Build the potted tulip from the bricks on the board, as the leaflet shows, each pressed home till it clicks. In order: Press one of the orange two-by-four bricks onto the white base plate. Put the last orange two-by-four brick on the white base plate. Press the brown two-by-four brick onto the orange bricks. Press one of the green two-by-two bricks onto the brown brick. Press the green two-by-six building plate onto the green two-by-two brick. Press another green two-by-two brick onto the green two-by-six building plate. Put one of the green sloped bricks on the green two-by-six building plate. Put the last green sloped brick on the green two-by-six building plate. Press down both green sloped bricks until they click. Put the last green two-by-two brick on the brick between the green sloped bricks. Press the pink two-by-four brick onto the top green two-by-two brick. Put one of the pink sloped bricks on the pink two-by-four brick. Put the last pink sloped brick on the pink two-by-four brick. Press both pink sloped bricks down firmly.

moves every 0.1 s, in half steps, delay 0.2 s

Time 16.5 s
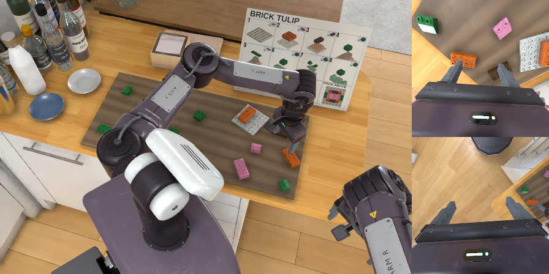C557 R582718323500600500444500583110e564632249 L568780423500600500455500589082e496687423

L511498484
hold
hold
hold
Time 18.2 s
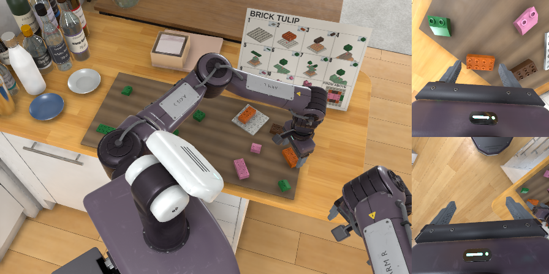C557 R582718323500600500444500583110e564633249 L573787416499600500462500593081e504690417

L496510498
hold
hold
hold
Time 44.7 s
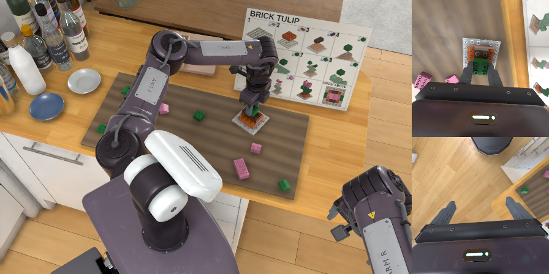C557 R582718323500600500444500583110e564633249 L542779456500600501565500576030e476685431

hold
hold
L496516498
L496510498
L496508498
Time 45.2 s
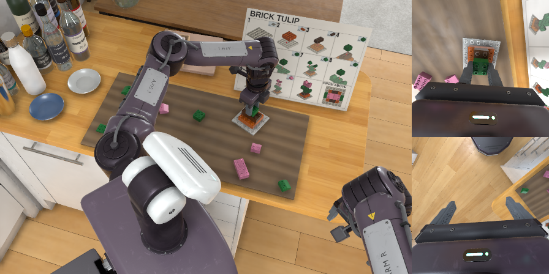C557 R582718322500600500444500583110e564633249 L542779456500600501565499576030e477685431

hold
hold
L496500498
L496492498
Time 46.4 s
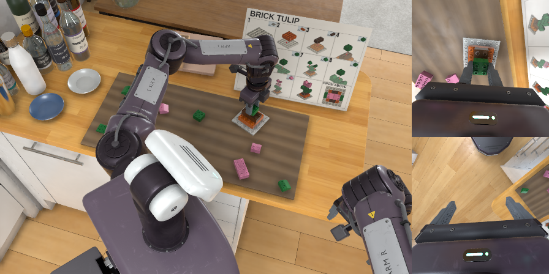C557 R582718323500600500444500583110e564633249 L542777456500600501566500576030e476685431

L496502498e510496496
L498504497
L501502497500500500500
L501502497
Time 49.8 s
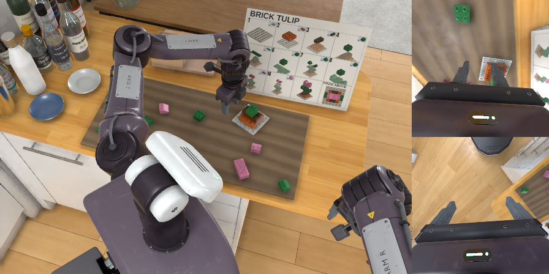C557 R582718323500600500444500583110e563634249 L519773454500600500561500580047e454683434

L377514480500490500500
L378512482500490500500
L375514481499488503500
L375512481498488501500e406534436
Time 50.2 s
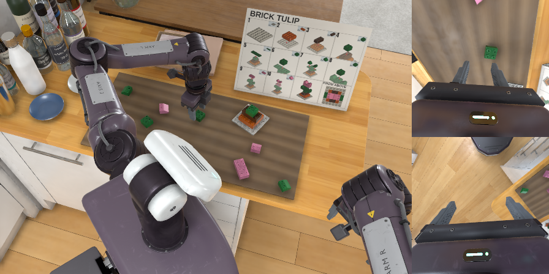C557 R582718323500600500444500583110e564633249 L492776451501600500554499584047e427688428

L375508481500490500500e413514429
L376506483501490502500e420486425
L376504483501490502504e432464425
Re503498505 L376502483500490500500e444446426
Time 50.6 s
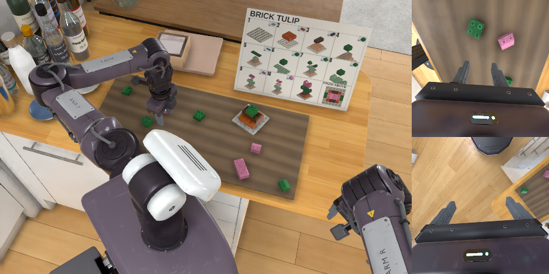C557 R582718323500600500444500583110e564633249 L464779448501600500547500588047e404695413

L376502483500488500500e457434428
L381502483501490502500e468450433
L390500486501490502505
L412500487500492500500
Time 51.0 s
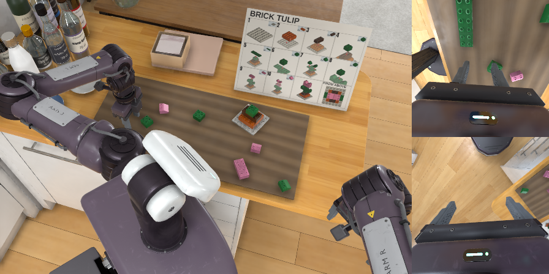C557 R582718323500600500444500583110e564633249 L437780445500600500539500592051e391684396

L437500490500494500497
L468500494
L491500496
hold
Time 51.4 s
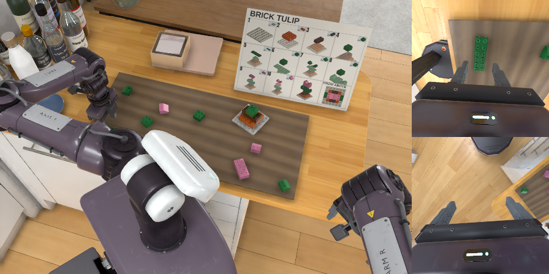C557 R581718323500600500444500583110e564633249 L419780443500600500534500594052e387679385

hold
hold
hold
L496520498
L496542498500502500500
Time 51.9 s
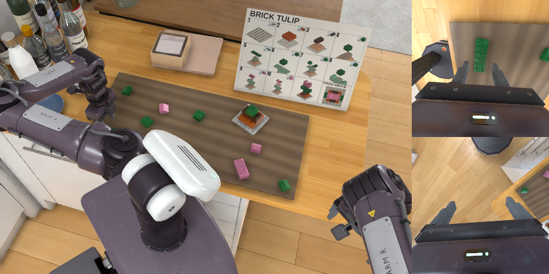C557 R582718323500600500444500583110e564633249 L419780443500600500535500594049e386679385

L499544498
L500536500
L499528498e502514511
L500520496500500500470
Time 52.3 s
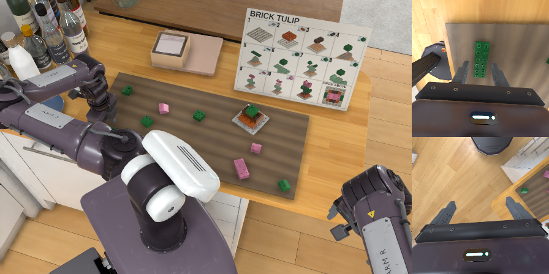C557 R582718323500600500444500583110e564633249 L419787443500600500535500594049e387680388

L500510496
R500500496
hold
hold
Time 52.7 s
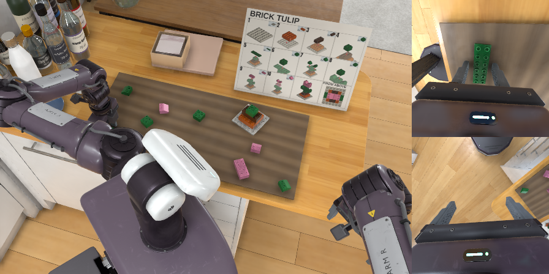C557 R582718323500600500444500583110e564633249 L419792443500600499535500594049e388682389

hold
hold
hold
L501494497
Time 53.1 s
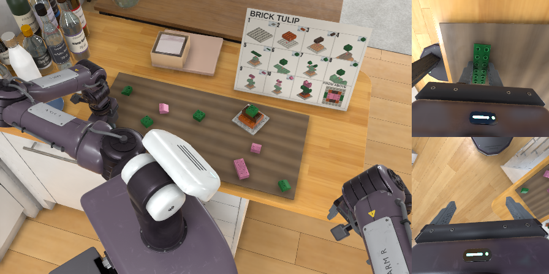C557 R582718323500600500444500583110e564633249 L419792443500600500535500594031e388682389

L501476497
L503460498500498500500
L529458501500492500500
L559466503500484500500
L592474508501474502500e518522543
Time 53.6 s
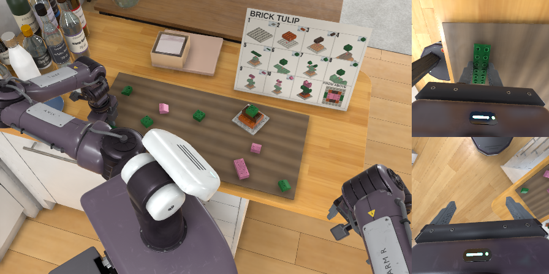C557 R582718323500600500444500583110e564633249 L419788443500600500535500594031e387681388

L614478513501468502500e531526565
L624480514500466500500e544514578
L625482511499464498500e558512584
L624484510500464500500
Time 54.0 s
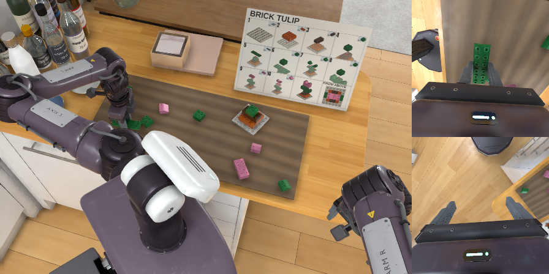C557 R582718323500600500444500583110e564633249 L438782445500600500517500598031e391684396

L622484511500464500500
L623484512500464500500
L625484511500464500500
L625486511502464499500
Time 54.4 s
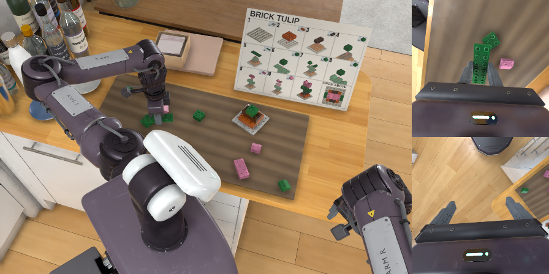C557 R582718323500600500444500583110e564633249 L466778448500600500490500600031e405688414

L625486511502464499500
L622486511500466500500e612506550
Re503498505 L622486511500466500500e620486541
Re503502505 L625486511502464499500e625472530
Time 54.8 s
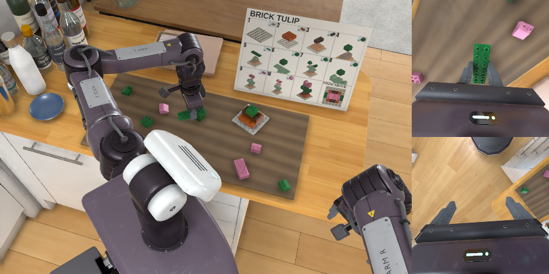C557 R582718323500600500444500583110e564633249 L494776451500600500463500593031e426693428

Re503504505 L622488511502464499500e628464516
L618488511502466499500e630458504
L608490510502470499500e628454490
L587492507502476499500e604472485
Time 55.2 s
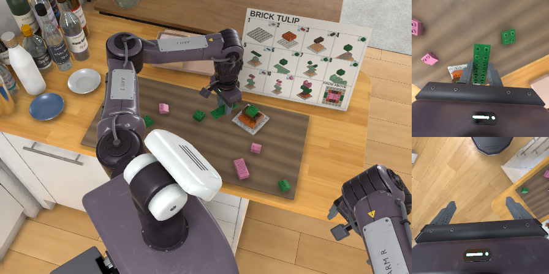C557 R582718323500600500444500583110e564633249 L521773454500600499440500580031e453688434

L563492506502482499500e573490485
L529496501
L506498499
hold
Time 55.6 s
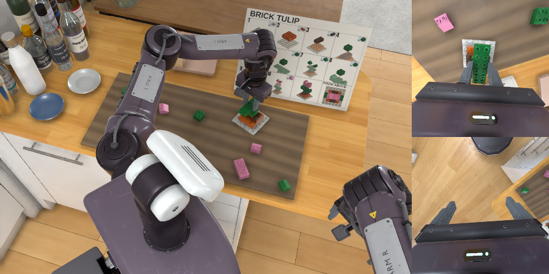C557 R582718323500600500444500583110e564633249 L541772456500600500426500567031e474681431

hold
hold
L498498497500498500500
L498504497
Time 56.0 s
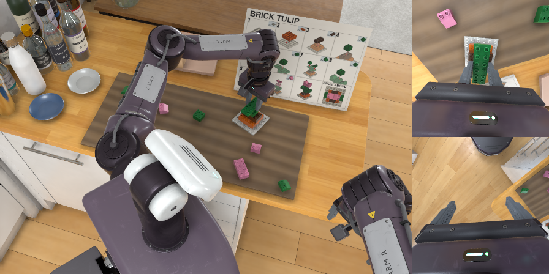C557 R582718323500600500444500583110e564633249 L542772456500600500425500566031e475681431

L498514497
L498516497
L499512498
L499506498
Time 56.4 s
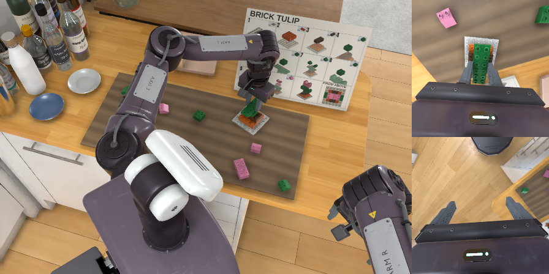C557 R582718323500600500444500583110e564633249 L542773456500600500425500566031e475682431

L499502498
hold
L498502497
L497506495
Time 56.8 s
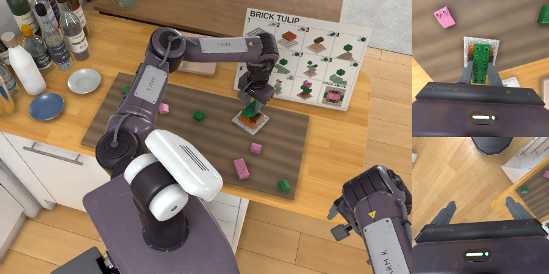C557 R582718323500600500444500583110e564633249 L542775456500600500425500566031e476683431

L498512497
L498516497
L498520497
L498522497
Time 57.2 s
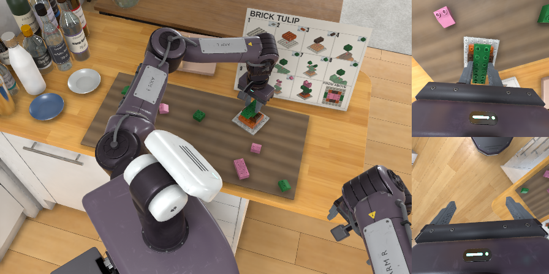C557 R582718323500600500444500583110e564633249 L542775456500600501425500566031e476683431

hold
L498518497
L498512497
L498508497
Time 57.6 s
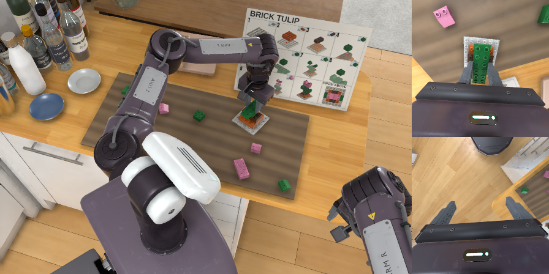C557 R582718322500600500444500583110e564633249 L542775456500600501424500565031e476683431

hold
hold
hold
hold
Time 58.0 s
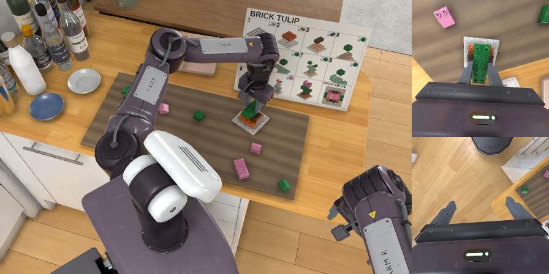C557 R582718323500600500444500583110e564633249 L542775456500600500425500566031e476683431

L498498497
L498490497
hold
hold
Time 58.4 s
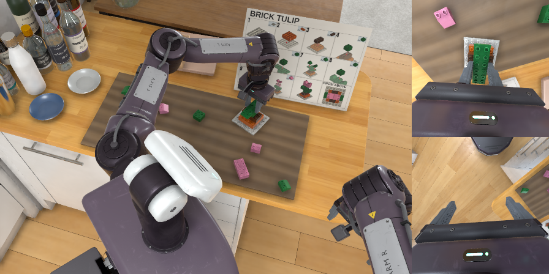C557 R582718323500600500444500583110e564633249 L542775456500600500425500566031e476683431

hold
L498496497
hold
L498496497
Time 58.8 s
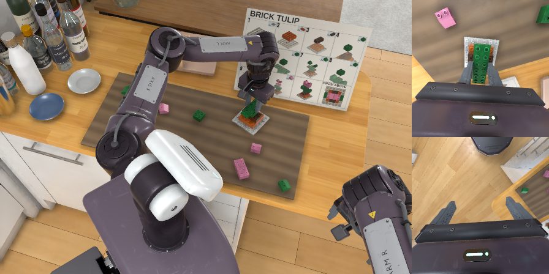C557 R582718323500600500444500583110e564633249 L542774456500600500425500566031e475683431

L498496497
hold
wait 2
L499500498
L499504498
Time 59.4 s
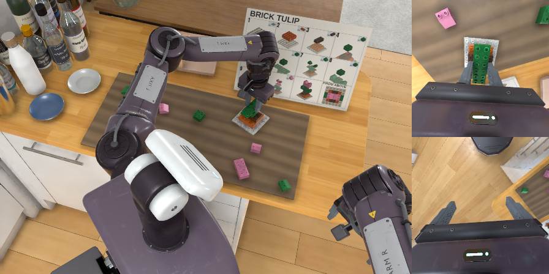C557 R582718323500600500444500583110e564633249 L542774456500600500425500566031e475683431

L499506498
L499504498
L499502498
L498502497
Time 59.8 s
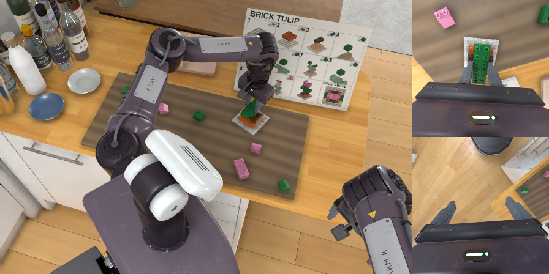C557 R582718323500600500444500583110e564633249 L542775456500600500425500566031e476683431

L497502495
L497508495
L498512497
L499514498
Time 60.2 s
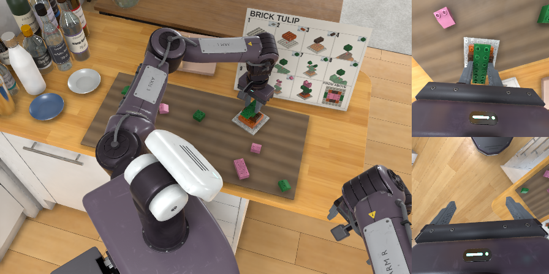C557 R582718323500600500444500583110e564633249 L542775456500600500425500566031e475683431

L499516498
L499514498
L499512498
L499506498
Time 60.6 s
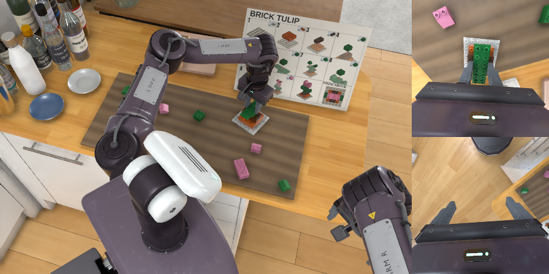C557 R582718323500600500444500583110e564633249 L542776456500600500425500566031e476684431

L498500497
L498498497
hold
L498498497
